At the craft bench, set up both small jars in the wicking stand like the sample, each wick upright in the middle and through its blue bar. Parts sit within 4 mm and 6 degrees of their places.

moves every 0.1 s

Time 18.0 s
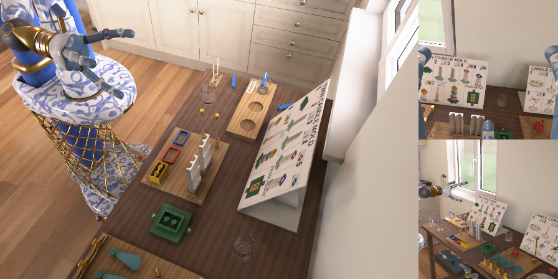C552 R446594378593507465465539415142t500418647i571541647m429541647e373556472

hold
B501504500
B505515500
B510529500
B514541500
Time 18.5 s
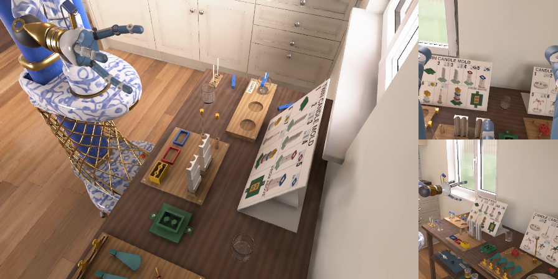C552 R452594384594506465466540415142t500418647i571541647m429541647e378556476

B516549500
B517552500
B516549500
B514542500
B511532500
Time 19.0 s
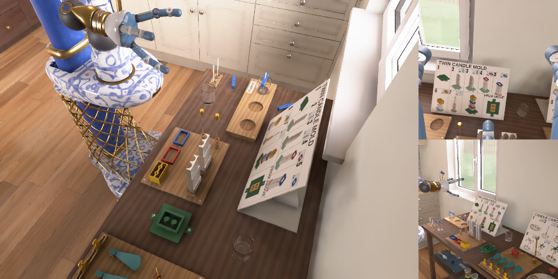C552 R472594403593507465465539415142t500418647i571541647m429541647e398556495

B506519500
hold
hold
hold
hold
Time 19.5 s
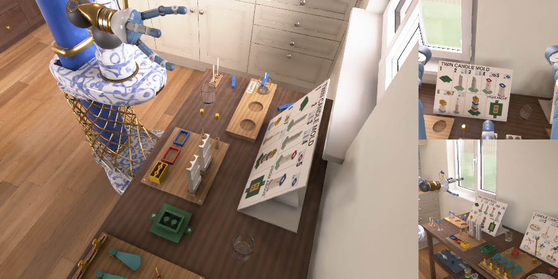C552 R474594405593506465465539415142t500418647i571541647m429541647e401556499

hold
hold
hold
hold
R504506493501502503500t500505500i496498500m504498500
R508514485502505507500t500510500i491495500m509495500
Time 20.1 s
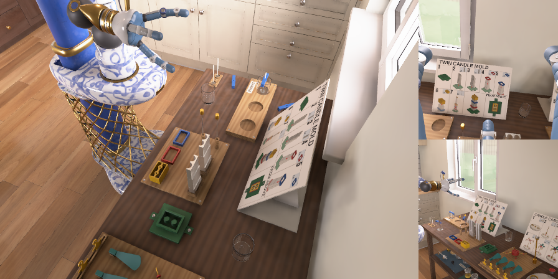C552 R475596403592510463462539416142t500421647i569540647m431540647e401556498

R513522477502508511500t500512500i490494500m510494500
R516527471503509513500t500510500i491495500m509495500
R517530468504509515500t500507500i491495500m509495500
R518532466504510516500t500505500i491495500m509495500
R519532465504509516500t500505500i491495500m509495500
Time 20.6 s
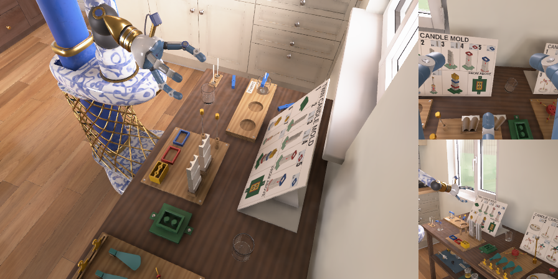C552 R484612386579535451440531426110t500435647i554531647m446531647e406555486

R519533465503508516500t500506500i492495500m508495500
R519533464502507515500t500507500i497498500m503498500
R519533465502506515500t500508500i497498500m503498500
R519534464502505514500t500499500i496497500m504497500
R519534464501503513500t500510500i481489498m519489498
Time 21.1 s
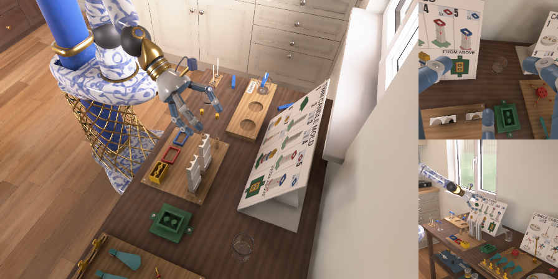C552 R494631366561557445427515434094t500442647i546527647m454527647e416558464

R519534464499502513500t500501500i499500500m501500500
R519534464498501513500t500505500i497499500m503499500
R519534465498499512500t500499499i509505500m491505500
R519534465497498511500
R518535464495497510500
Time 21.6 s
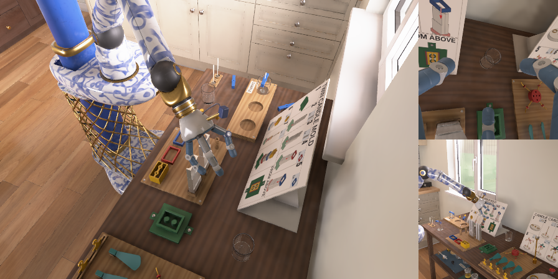C552 R505650347548567444426496432090t500446646i545526647m455526647e438572447

R518535464493496509500
R517535464492495508500
R518535464492494508500
R518535464491494507500
R517535464490493506500
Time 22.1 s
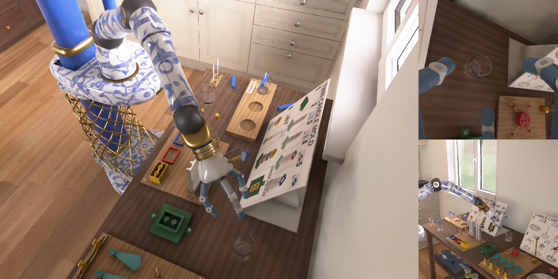C552 R515669327544566439436475427091t500446646i547527646m453527646e451594432

R515533465489493506500
R515531469490494505500
R512524477492496504500
R507516484494497502500
R503507492
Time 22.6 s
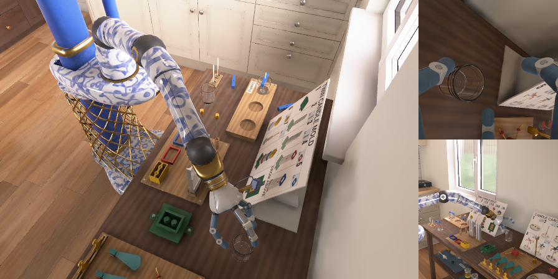C552 R522681314545561434445461426092t500446646i547527646m453527646e456617423

hold
R500500500499500500500
hold
hold
R502507497
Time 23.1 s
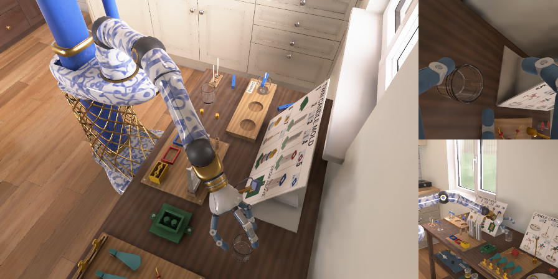C552 R522682314545560434445460427092t500446646i547527646m453527646e456618422

R504515495
R504519495
R502518497
R501516498
R501513498
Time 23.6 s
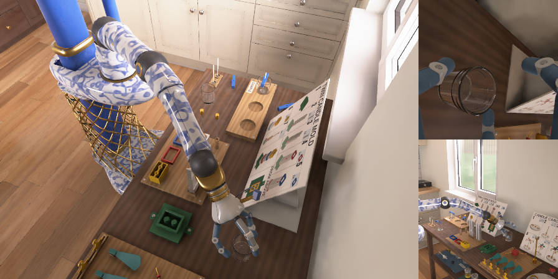C552 R523691312545560434445460427092t500446646i547527646m453527646e457628420

R500507499
hold
hold
Rt500506500i495497500m505497500
R499500499t500512500i490494500m510494500
Rt500513500i489494500m511494500
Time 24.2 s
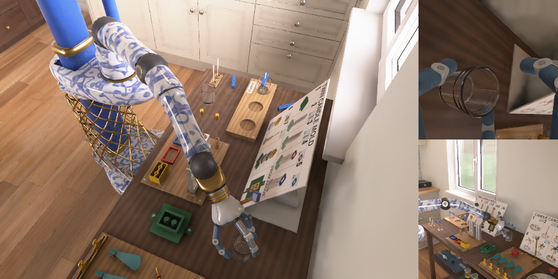C552 R523692311545560434445460427082t500451646i543525646m457525646e456630420

Rt500512500i489494500m511494500
Rt500497500i490494500m510494500
Rt500495500i490494500m499500500
Rt500504499i498499499m503497499
R500499501t500511499i497498498m506496498
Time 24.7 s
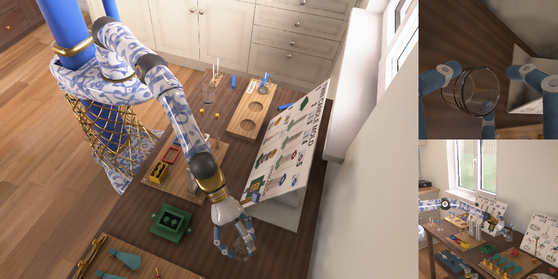C552 R523692311545560434445460427063t500455646i529517646m465520647e456630420

R499490505t500512499i497499498m509495498
R498478509i496498499m509494498
R496466517500501500500m509491498
R494460524
R495459532500501501500m507491498
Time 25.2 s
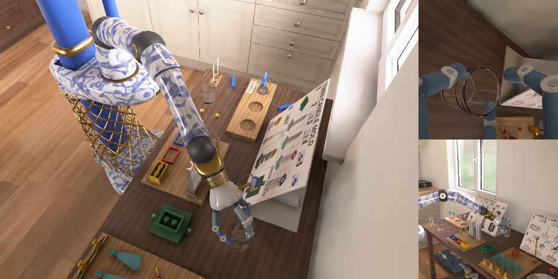C552 R521680318544560433444460427057t500460647i526515645m467522646e455611424

R497464538
R502473544501502500500
R505483549501502500500
R509493551
R511499551500502501500
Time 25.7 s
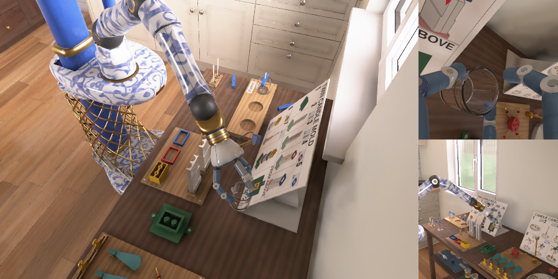C552 R522667343543560432443460428057t500460647i526515645m467522646e456588442

R512503552
R513505552
R513506551501502501500
R513506551
R514505552500502500500
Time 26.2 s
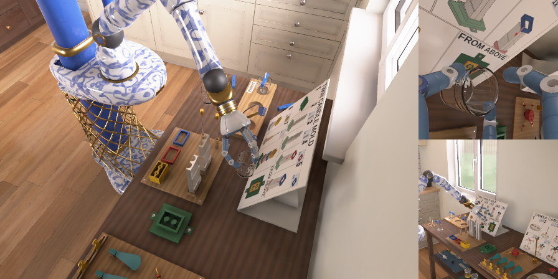C552 R529670371541560431441460430057t500460647i526515645m467522646e464583464

R512505551
R513506551499501501500
R513507551499502501500
R512508551500502501500
R511508551
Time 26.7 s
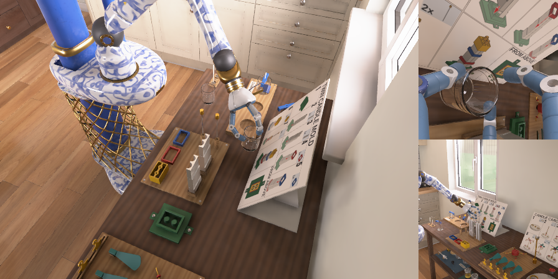C552 R535674399539561430439460431057t500460647i526515645m467522646e472588495

R509509550500501500500t500508498m506491498
R507511550499502500500
R502514547
R498516541499502500500
R495515529
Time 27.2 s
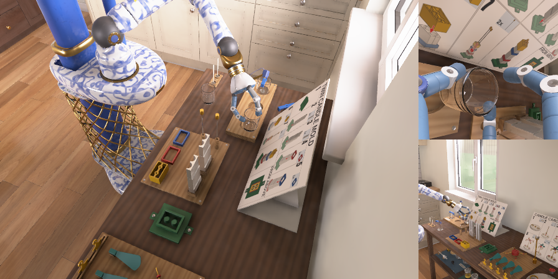C552 R538681426537560429438460433057t500460646i526515645m467522646e472614532

R496512519
R497507509
hold
hold
hold
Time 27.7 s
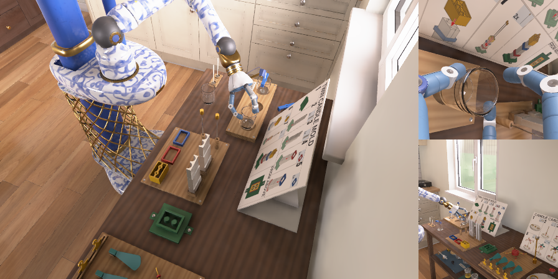C552 R537684431537560429437460433057t500460646i526515645m467522646e470617537

R501504502500500498500
R501508504499500496500
R501509503
R500509501500500499500
R500509500
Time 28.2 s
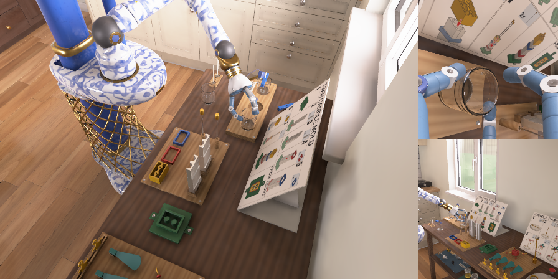C552 R537688432539558429436461434057t500460646i526515645m467522646e470617536

R500508500
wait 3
R500501500t500506499m505493499
Rt500502500m502497500
Rt500499500m499500500
Rt500498500i501501500
Rt500498500i502501500m498500500
Rt500497500i503502500m497500500
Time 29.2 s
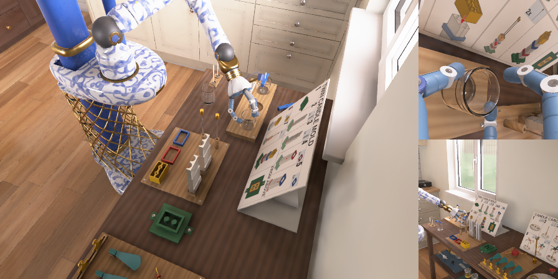C552 R537690432539558429436462434059t500459646i526515645m466524647e471617535

Rt500494500i508504501m494502500
R500498500t500489500i516509501m489504500
R499489500t500489500i517510502m489504500
R498479501t500493500i513508501
R492478509501498500500i507504500m496501500
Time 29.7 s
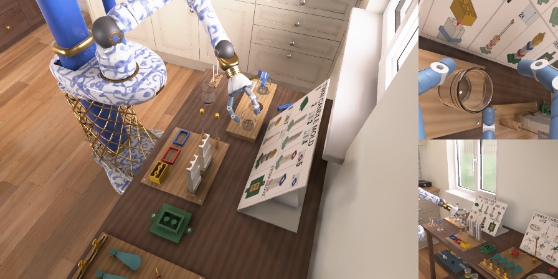C552 R537686432539558429436462433088t500447647i543525647m454527647e469616536

R484482518502496501500m499500500
R474489527502495502500i502501500
R466496535502494502500
R463500540503494502500
R462501539503494502500
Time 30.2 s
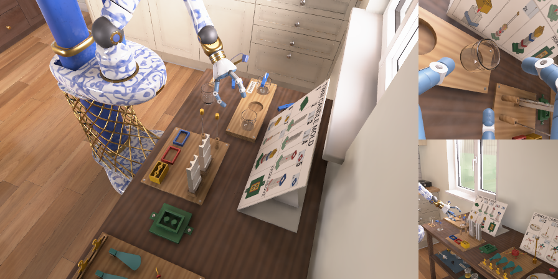C552 R522681448544562436444463426092t500446647i547527647m453527647e454585529

R463502540503494503500e465474502
R463502538503494503500e465480506
R464502537503494503500e465483506
R467503534502494502500e467486504
R474502526502496502500e475491503
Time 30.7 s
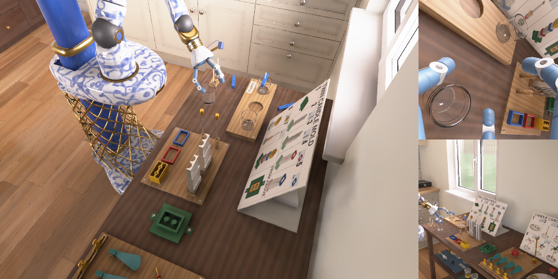C552 R502682469549567445455465418092t500446647i547527647m453527647e435573530

R484501517e483495503
R493501508501499501500e492499503
R498501502e498501502
Re500500501
R500500500
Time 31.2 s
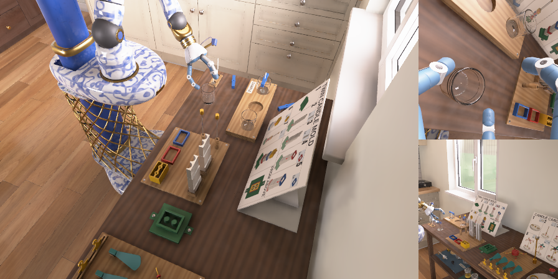C552 R498683474549569447458465416092t500446647i547527647m453527647e430571531

R500501499
R500508498
R500515498499501500500
R500517498
R500517498
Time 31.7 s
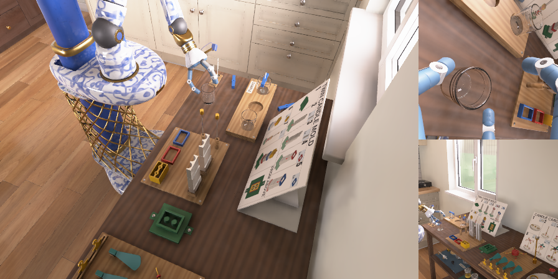C552 R498689473549568445457464417092t500446647i547527647m453527647e436575532

R501515497
R502512498
R501506499
hold
hold
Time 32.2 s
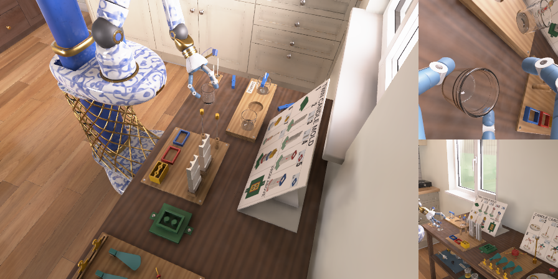C552 R498693472549568446457465417092t500446647i547527647m453527647e442578532

R500499500t500503500i498498500m502498500
Rt500508500i493496500m507496500
R500499500t500512500i490494500m510494500
Rt500512500i489494500m510494500
Rt500512500i490494500m510494500
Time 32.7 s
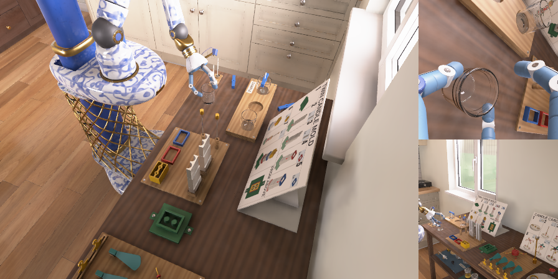C552 R498693472549568446457465417069t500458647i537521647m463522647e442578532

Rt500512500i490494500m510494500
Rt500501500i499500500m502498500
R501498500500499499500t500503499i497499499m506494498
R504491498500497499500t500505498i496498498m509492497
R510484496500494500500
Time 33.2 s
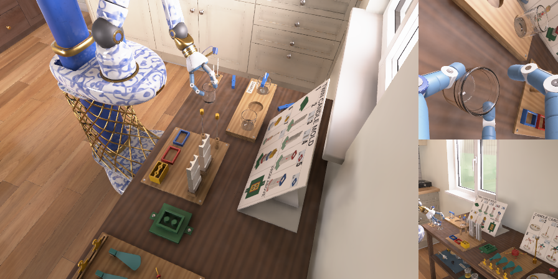C552 R500690472552568447460465416061t500460647i529517645m465522647e441576530

R523483492500491500500t500510498i494496499m509493498
R536485488500488500500m508492498
R543486486500486500500m508491498
R544486486500485500500t500508498m508490498
R545486486500486500500
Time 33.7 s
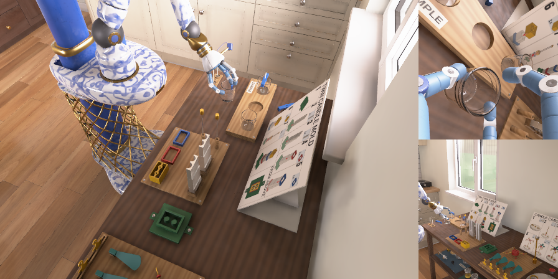C552 R521682466562568460481464409056t500461647i525514645m466523647e446570514

R546487485500486500500
R546489485500484500500
R544492485500484499500m507489498
R539499487501484499500
R532506490501485500500
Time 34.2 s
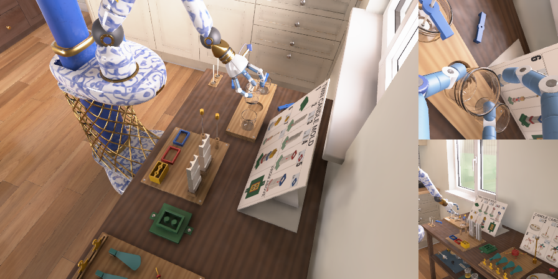C552 R545679459570568478507463407056t500461647i525514645m465522647e455571492

R519510493501489500500e513510470
R508513498501492499500
R502509501
hold
hold
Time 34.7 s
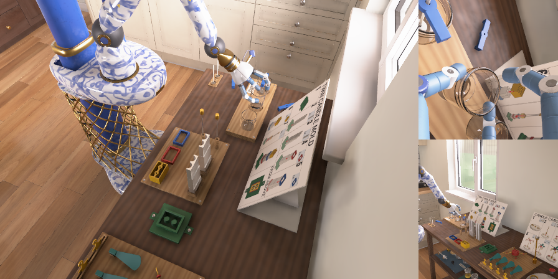C552 R548683458573567485515463408057t500461647i525514645m465522647e460575483

hold
R500506501
R500511501
R500512501
R500510501
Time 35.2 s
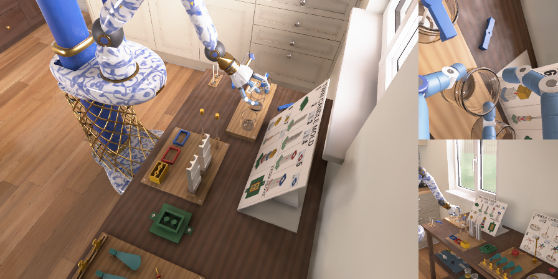C552 R548687458573567485515464408057t500461647i525514645m465522647e462577483

R500508500
R500507500
R499504500
hold
hold
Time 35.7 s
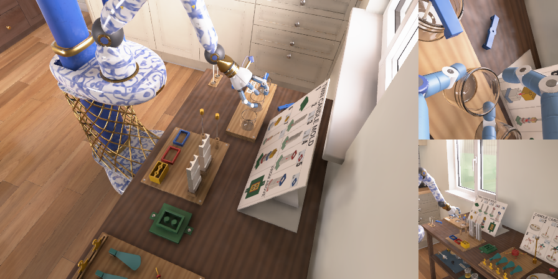C552 R548690458573567485515463408057t500461647i525514645m465522647e464579483

hold
R500500500t500504499m504494499
R500500500500499500500t500499500m501500500
Ri501501500m499500500
R500499500500500500500t500499500i502501500m498501500
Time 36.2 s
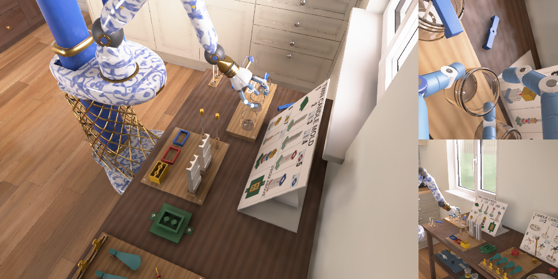C552 R548690458573567486516464408059t500459647i525514645m464523647e464579483

Rt500498500i503502500m498501500
Rt500497500i503502500m498501500
Rt500492500i512507501m493503500
R500498500t500491500i516509502m491504500
R500489500m494502500
